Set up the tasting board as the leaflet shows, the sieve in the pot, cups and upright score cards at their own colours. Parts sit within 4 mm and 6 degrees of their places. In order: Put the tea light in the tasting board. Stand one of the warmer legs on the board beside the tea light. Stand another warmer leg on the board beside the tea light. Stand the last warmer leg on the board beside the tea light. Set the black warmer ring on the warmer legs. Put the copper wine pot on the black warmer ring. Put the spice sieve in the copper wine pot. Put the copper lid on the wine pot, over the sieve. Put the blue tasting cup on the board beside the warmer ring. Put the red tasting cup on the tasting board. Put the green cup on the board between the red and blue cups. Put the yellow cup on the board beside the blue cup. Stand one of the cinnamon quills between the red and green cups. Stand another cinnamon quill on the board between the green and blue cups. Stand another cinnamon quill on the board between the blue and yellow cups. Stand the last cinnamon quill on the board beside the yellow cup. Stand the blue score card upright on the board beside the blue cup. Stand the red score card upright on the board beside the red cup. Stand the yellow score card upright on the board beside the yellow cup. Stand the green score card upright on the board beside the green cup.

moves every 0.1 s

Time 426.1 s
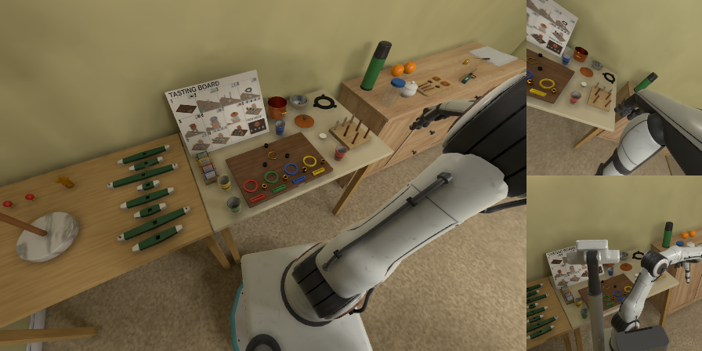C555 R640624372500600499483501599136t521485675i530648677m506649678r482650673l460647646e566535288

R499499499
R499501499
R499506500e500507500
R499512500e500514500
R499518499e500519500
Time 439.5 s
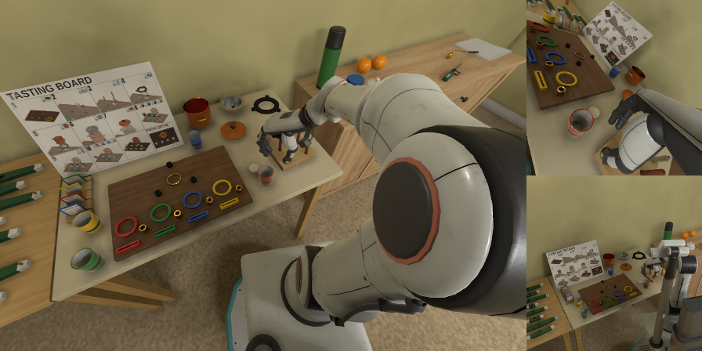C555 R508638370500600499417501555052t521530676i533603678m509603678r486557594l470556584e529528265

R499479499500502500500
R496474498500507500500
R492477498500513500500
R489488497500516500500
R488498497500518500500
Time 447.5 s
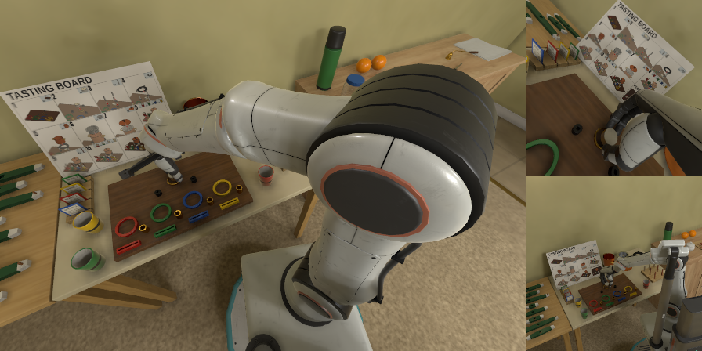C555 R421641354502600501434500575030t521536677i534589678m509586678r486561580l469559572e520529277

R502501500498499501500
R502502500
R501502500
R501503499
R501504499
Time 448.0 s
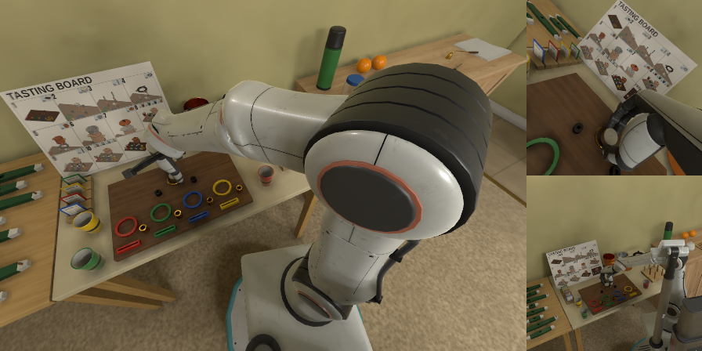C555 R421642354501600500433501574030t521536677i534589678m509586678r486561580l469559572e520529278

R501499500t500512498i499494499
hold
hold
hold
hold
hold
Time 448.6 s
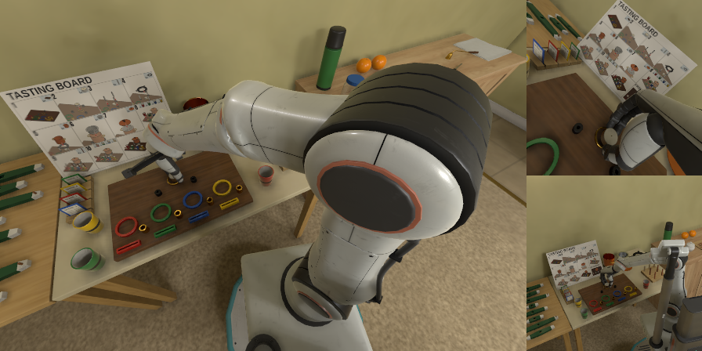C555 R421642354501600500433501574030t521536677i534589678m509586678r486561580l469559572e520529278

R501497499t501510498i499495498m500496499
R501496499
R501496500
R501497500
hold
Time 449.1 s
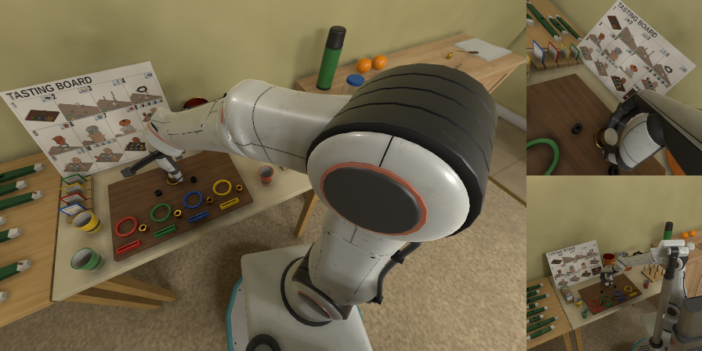C555 R422641354501600500433501574030t521536677i534589678m509586678r486561580l469559572e520529277

hold
hold
R499499496
R497498493501501499500
R497498493
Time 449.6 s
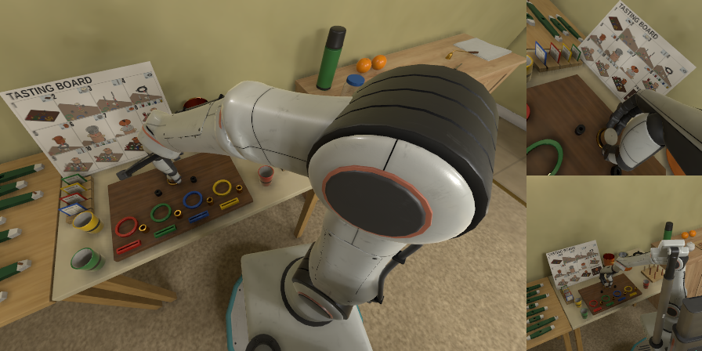C555 R420640352502600501434501575030t521536677i534589678m509586678r486561580l469559572e520529277

R499498496501500499500
Rt502510498
hold
R501500500
Rt501510498
hold
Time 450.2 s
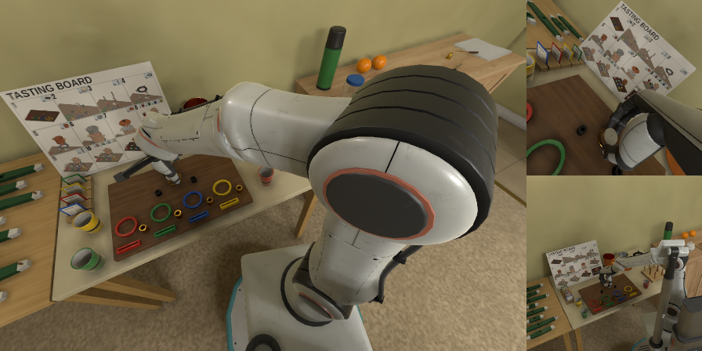C555 R420640351503600501434501575030t521536677i534589678m509586678r486561580l469559572e520529277

hold
hold
R501501501501500501500
R501502501
R502503500
R501503500
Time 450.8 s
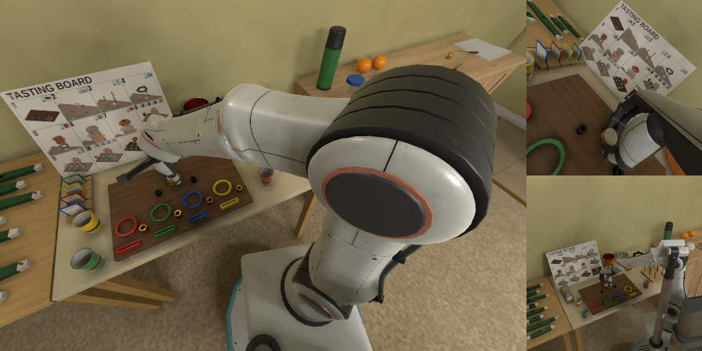C555 R420642352502600502434500575030t521536677i534589678m509586678r486561580l469559572e520529277

R501504500
R501504500
R501499500t501512498i498494499m500496499
Rm500496499
Ri499493498
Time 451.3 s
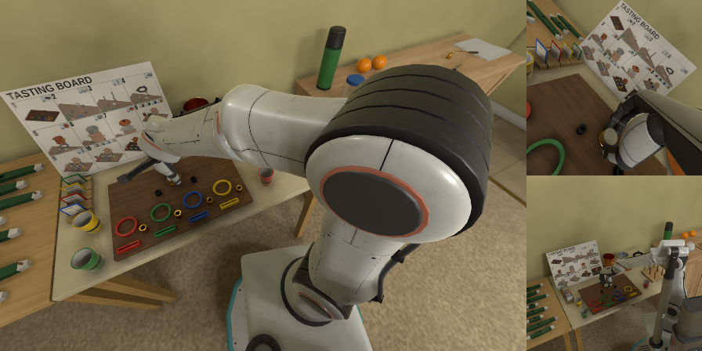C555 R420642352502600502434500575030t522536677i533589678m509586678r486561580l469559572e520529277

hold
hold
hold
R501496499t500510498i499495499
R501494499
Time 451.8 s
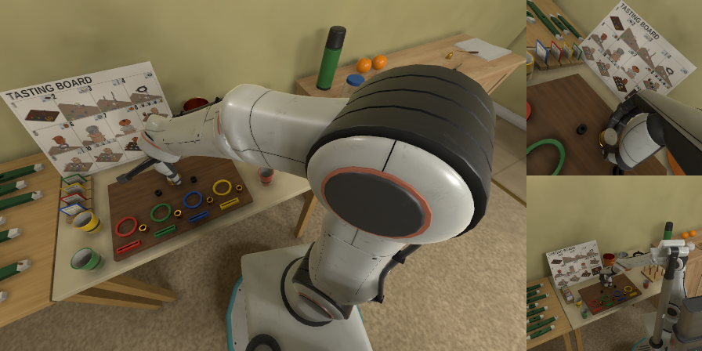C555 R420641352502600502434500575030t521536677i534589678m509586678r486561580l469559572e520529277

R501494500m500496498
R501497500i499494498
R501498500
hold
hold
hold
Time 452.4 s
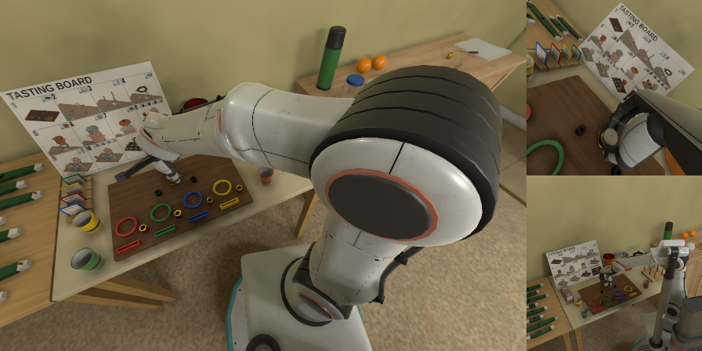C555 R420640352502600502434500575030t521536677i534589678m509586678r486561580l469559572e521529276

R501500500500500501500
R502501500500499502500
R503502500
R502502500
R501503500
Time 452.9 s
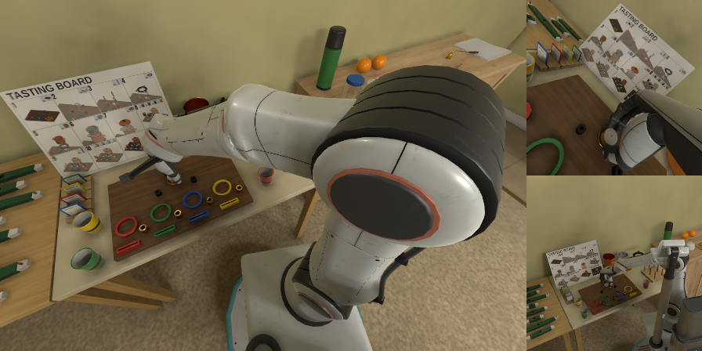C555 R421641352500600502433499574030t521536677i534589678m509586678r486561580l469559572e521529276

R500504500
R501505500
hold
R502498499t501512497
hold
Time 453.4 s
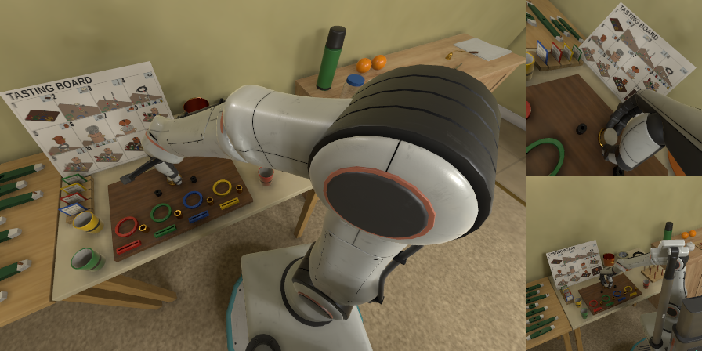C555 R421642352500600502433499574030t521536677i534589678m509586678r486561580l469559572e521529277

R501499500
hold
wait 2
Rt501506499i499497499m500498499
Rt500499500i500499500m500499500
Ri500501500m500501500
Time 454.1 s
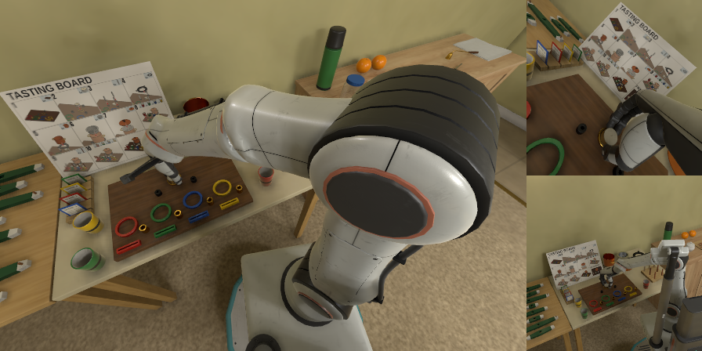C555 R421642352500600502433499574032t521535677i534589678m509587678r486561580l469559572e520529277

Rt500499500i500502500m500502500
Rt500498500i500503500m500503500
Rt500497500i500503500m500503500
Rt500495500i500507500m500510500r500499502l501498504
Rt500499500r500497509l500498504
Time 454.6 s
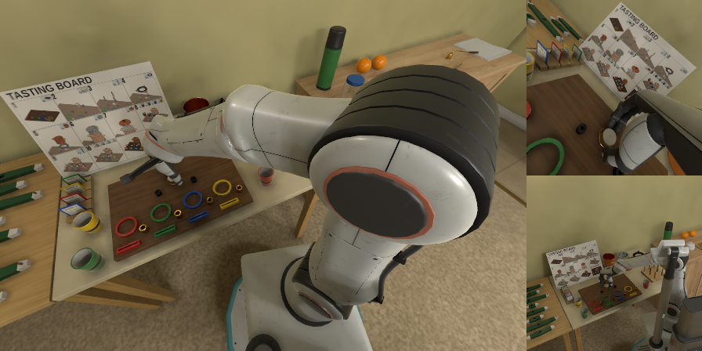C555 R421642352500600502433499574044t521531677i534596678m509595678r486560582l469558574e520529277

Rt501502500i500505500m500507500r500499507l501498508
Rr500499504l501498506
R501496499r500500503l500500504
R501490499t500501500l500500503
R501488500r500500503
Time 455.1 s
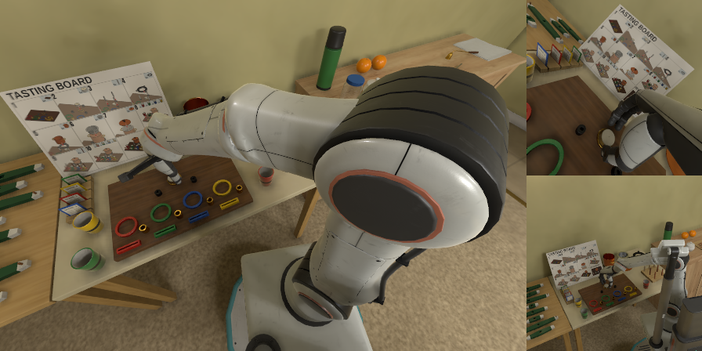C555 R421639352500600502433499574044t521534677i534599678m509599678r486558590l469556582e521529276

R501490500499500500500r500500503l501500502
R501493500r500500503l501500502
R501495500r500499502l501499501
hold
Rr500499501
R501499500
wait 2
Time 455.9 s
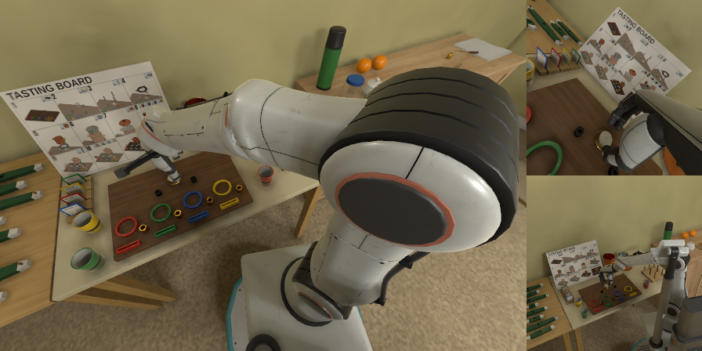C555 R421637352500600501433499574044t521534677i534599678m509599678r486557594l470555584e522528276

hold
hold
R502499500
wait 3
Rt500499500i500502501m499499500
Rt500488502i498514503m498487492
Rt500473503i496529503m498473470
